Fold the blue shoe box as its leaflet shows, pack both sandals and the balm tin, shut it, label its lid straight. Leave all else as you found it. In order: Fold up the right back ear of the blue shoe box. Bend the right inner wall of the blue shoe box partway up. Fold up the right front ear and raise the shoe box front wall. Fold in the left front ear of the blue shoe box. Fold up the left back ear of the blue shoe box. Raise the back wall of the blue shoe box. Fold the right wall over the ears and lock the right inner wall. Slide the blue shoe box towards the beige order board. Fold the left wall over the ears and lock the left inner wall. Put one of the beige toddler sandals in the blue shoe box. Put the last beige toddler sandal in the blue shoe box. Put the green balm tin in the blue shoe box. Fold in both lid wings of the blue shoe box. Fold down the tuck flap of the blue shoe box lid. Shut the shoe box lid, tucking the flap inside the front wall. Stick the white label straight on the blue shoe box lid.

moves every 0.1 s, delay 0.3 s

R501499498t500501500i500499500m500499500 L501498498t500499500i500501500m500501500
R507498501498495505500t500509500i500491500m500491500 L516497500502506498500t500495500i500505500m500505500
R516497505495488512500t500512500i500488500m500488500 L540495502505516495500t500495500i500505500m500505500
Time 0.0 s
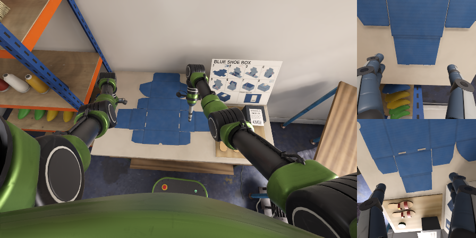C565 R517709365500600500510500600126t500425646i512574647m488574647e540626303 L406726366500600500490500400126t500575645i512426647m488426647e430629310 E506565

R525495508496481521500t500511499i500489499m500489499 L561492504508525492500t500498500i500501500m500501500
R530494508500477528500t500510499i500490499m500490499 L572490505510529491500t500492502i500505501m500505501
R530494506504478528500t500511500i500489500m500489500 L574489502510531490500t500499500i500501500m500501500
R526494505507482524500t500512500i500488500m500488500 L574487497510532490500t500494501i500506501m500506501
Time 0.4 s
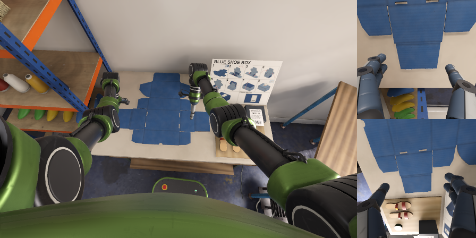C565 R520709367493600496501504600111t500435646i512563647m488563647e542624306 L414725367504600503480504402122t500570646i512431647m488431647e433632307 E506565

R519495504510488516500t500512500i500488500m500488500 L569485491509531490500t500489502i500509502m500509502
R513497502515494509500t500512500i500488500m500488500 L563484486508529491500t500502499i500499499m500499499
R509498499519498504500t500512500i500488500m500488500 L559483481507528491500
R508497498523501502500t500502500i500499500m500499500 L559480476507529492500
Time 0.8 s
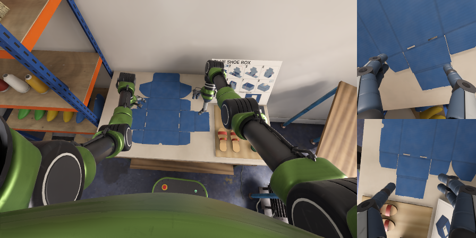C565 R527707370464593494477497597084t500449645i512550647m488550647e550620310 L438721369517598511448518417114t500565647i512435648m488435648e443642295 E506565

R512495500524499504500t500509499i500493499m500493499 L560477471507531492500
R524493505523491508500t500505500i500495500m500495500 L558474465507532492500
R537491511522482511500t500509499i500493500m500493500 L555472460507533492500i500499500m500499500
R548490515522476512500t500501500i500499500m500499500 L550470455506533492500
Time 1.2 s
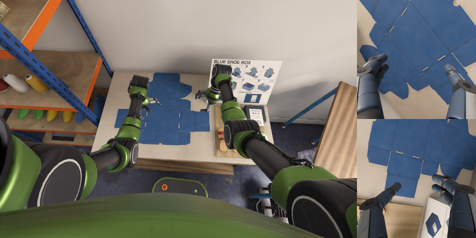C565 R531706371458590513475474593064t500459645i512540647m488540647e554633297 L460715363530595511425531441118t500568646i512433647m488433647e449647283 E506565

R553490516522473510500i500499500m500499500 L547469453506532493500
R557490514522471508500 L544468450506532493500
R559490510522470505500 L539471454506529494500
R563492506522470502500 L525480468504520496500
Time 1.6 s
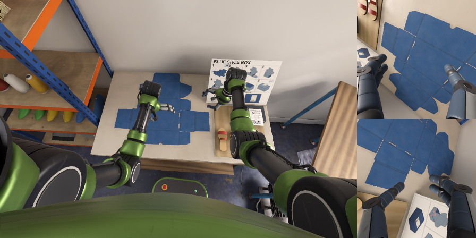C565 R543703376442578525463448577052t500466645i512535646m488535646e560639289 L479706350541591505412541476119t500569646i512432646m488432646e451651269 E506565

R565493504522470500500 L512490484
R567495503521470499500
R561495502519473498500
R541497501513482498500
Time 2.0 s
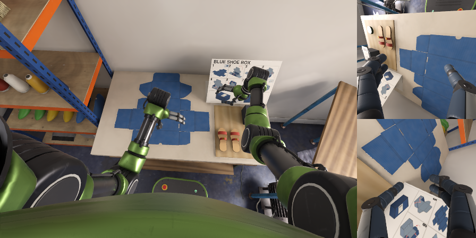C565 R563700380429567521446429544053t500465645i512534646m488534646e570636293 L491697336546589497412546506120t500569646i512432646m488432646e450653257 E506565

R519498499
hold
hold
hold
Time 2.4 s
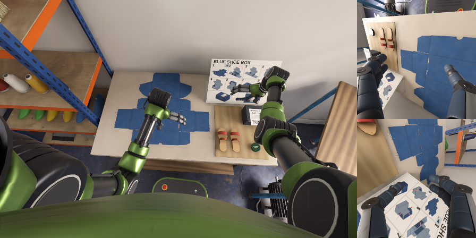C565 R581699381424564514437423513053t500464645i512534646m488534646e580630297 L491697336546588497412547507120t500569646i512432646m488432646e449653257 E506565

hold
hold
R498498499
hold
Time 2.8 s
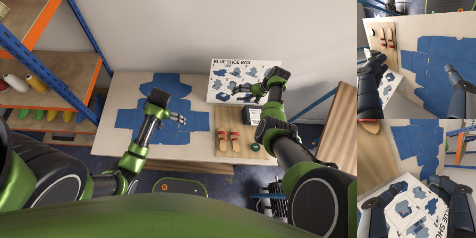C565 R582699381425564514437423511053t500464645i512534646m488534646e581630297 L491697336547588497412547507120t500569646i512432646m488432646e450653257 E506565

hold
hold
hold
hold
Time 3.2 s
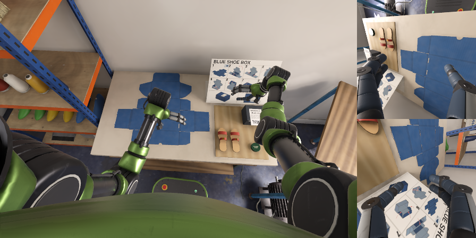C565 R582699381425564514437423512053t500464645i512534646m488534646e580630297 L491697336547588497412547507120t500569646i512432646m488432646e450653257 E506565

B500505501
B500516502
B500531504
B501545506
B501555508
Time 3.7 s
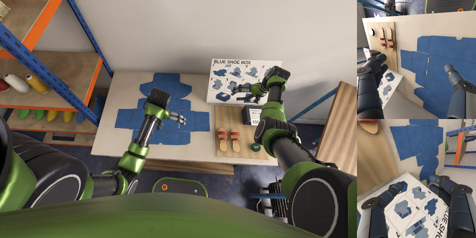C565 R581699381424564514437423512053t500464645i512534646m488534646e580630297 L491697336546589497412546507120t500569646i512432646m488432646e449653257 E506565

B501562508
B500565509
B500563508
B500557508
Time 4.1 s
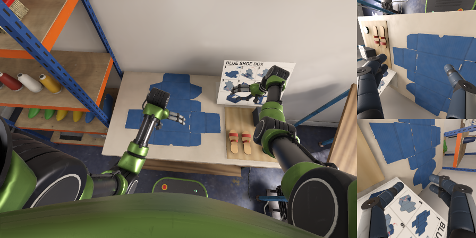C565 R580699381425564514437423512053t500464645i512534646m488534646e582630296 L490697336547588497412547507120t500569646i512432646m488432646e452653257 E506565

B500547506
B500535505
B500521503
hold
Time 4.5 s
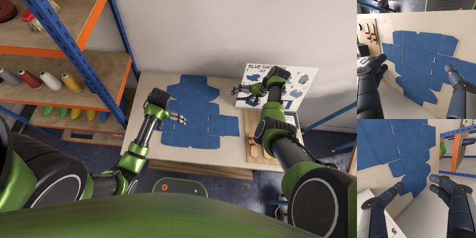C565 R583698381425565514436424512053t500464645i512534646m488534646e582630296 L492697336547588497412547507120t500569646i512432646m488432646e452653256 E506565

hold
hold
hold
hold
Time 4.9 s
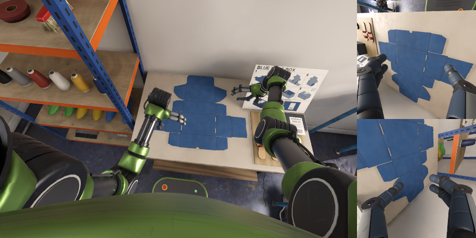C565 R583698381425565514436424512053t500464645i512534646m488534646e583630297 L493697336547588496412547507120t500569646i512432646m488432646e452653257 E506565

hold
hold
hold
hold
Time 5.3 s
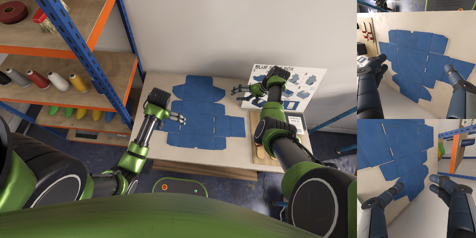C565 R581699381425564514437423512053t500464645i512534646m488534646e580630297 L491697336546589497412547507120t500569646i512432646m488432646e449653257 E506565

hold
R500500499 L500501499
R499505499e500505502 L499506499e501506501
R498513499e500513502 L498514499e501515501
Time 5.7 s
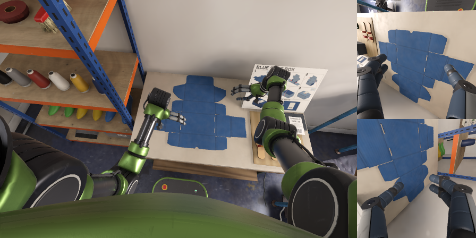C565 R582699381425564514437423512053t500464645i512534646m488534646e581630297 L491697336547588497412547507120t500569646i512432646m488432646e450653257 E506565

R498523498e501521502 L499523499e500523501
R499530499e501523503 L499530499e500526501
R500531499e501523503 L500531499e500527501
R500529499e501524503 L500530499e500527501
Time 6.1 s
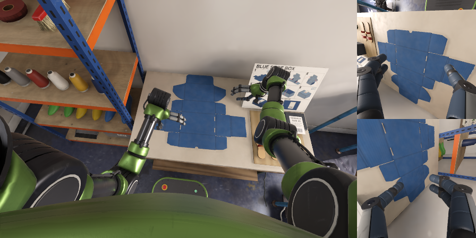C565 R582699381425564514437423512053t500464645i512534646m488534646e580629297 L491697336547588497412547507120t500569646i512432646m488432646e450652257 E506565

R500526499e501525502 L500526499e501526501
R499525498e500525502 L499525499e501526501
R499524499e500525501 L499524499e501526502
R499521499e500526500 L499521499e501526502
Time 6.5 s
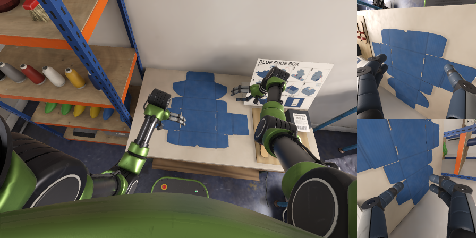C565 R582700381425564514437423512053t500464645i512534646m488534646e581629297 L491699336547588497412547507120t500569646i512432646m488432646e450653257 E506565

R499514499e500522500 L499515499e501522502
hold
hold
hold
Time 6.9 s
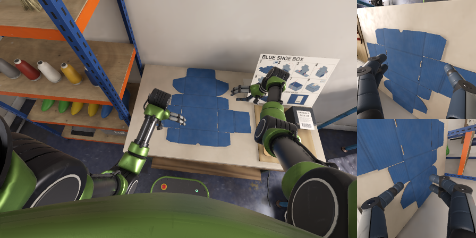C565 R582700381425564514437423512053t500464645i512534646m488534646e581628297 L491698336547588497412547507120t500569646i512432646m488432646e450652257 E506565

hold
hold
hold
E491497
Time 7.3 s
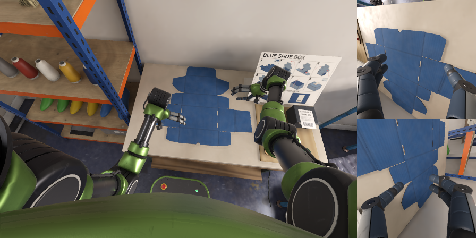C565 R582699381425564514437423512053t500464645i512534646m488534646e580630297 L491697336547588497412547507120t500569646i512432646m488432646e450653257 E506565

E468488
E439476
E418468
E419468
E441477
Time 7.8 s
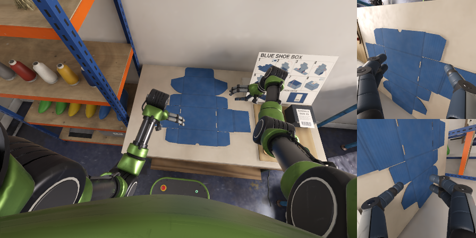C565 R579699382424564512437423511053t500464645i512534646m488534646e580630298 L490697336547588497412547505120t500569646i512432646m488432646e449653256 E506564

hold
hold
hold
hold
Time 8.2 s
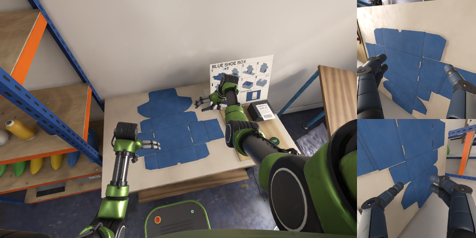C557 R527701397424564487437423490053t500464645i512534646m488534646e554632318 L457699324545588513415547476120t500569646i512432646m488432646e445655236 E487557

hold
hold
R498509499500506497500 L500510500
R496520499501512495500 L499520501
R495528499501516493500 L499528502
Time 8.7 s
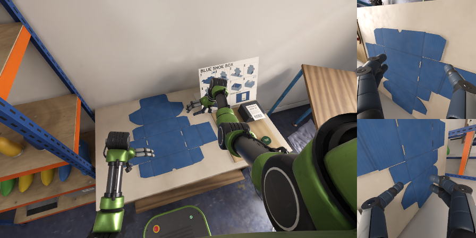C556 R519701398425564484437423487053t500464645i512534646m488534646e550633320 L453700322544588515416547472120t500569646i512432646m488432646e445656233 E484556

R494530500501517492500 L498530501
R495530500501517492500 L498530501
R495530499500517492500 L498530501
R496528499500512495500 L499528501
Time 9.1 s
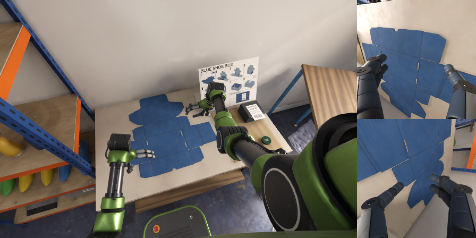C556 R518708398427569494432427495053t500464645i512534646m488534646e549635317 L453706322545588514416547473120t500569646i512432646m488432646e445656233 E484556

R497524499 L500524501
R498516497 L501516502
R497508493 L503508505
R495502487 L506502510
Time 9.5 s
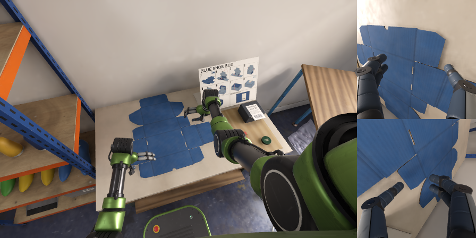C556 R517717399433574505426433507053t500464645i512534646m488534646e547637315 L452715323545588514416547472120t500569646i512432646m488432646e445656233 E484556

R492501483 L508502514
R490500483t500499501 L504502509
R490500484t500498501 L498502500
R488500481500501500500 L490502488
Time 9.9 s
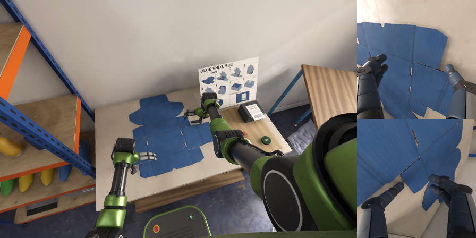C556 R516722397433574507426433507052t500465645i512534646m488534646e546637315 L453719326543589514416546472121t500570645i512432646m488432646e445655236 E484556

R485500475 L484501479501501498500
R480500468500501500500 L479501471
R478500464t500497500 L476501467500502498500t500504499
R478500465500501501500t500496500 L476501467
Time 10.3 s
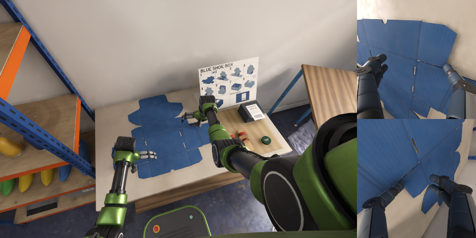C556 R512722391434575507426433508051t500466645i512534646m488534646e545642307 L452719325543589514415546472117t500566646i512432646m488432646e445655236 E484556

R480500468500501501500 L478501470
R484500475t500497501 L483501476t500505499
R488500482t500497501 L488502483
R493501489 L493502490t500505499
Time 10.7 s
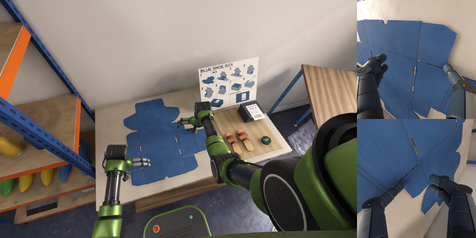C556 R506721381434575508426434508052t500465645i512534646m488534646e544648296 L445719316544589514415547474118t500567646i512432646m488432646e445656228 E484556

R497501495 L496502493
R501501501 L497499492500500499500t500505498
R504499506 L496495492500500500500
R505495508499495503500 L501487502500500502500t500505498
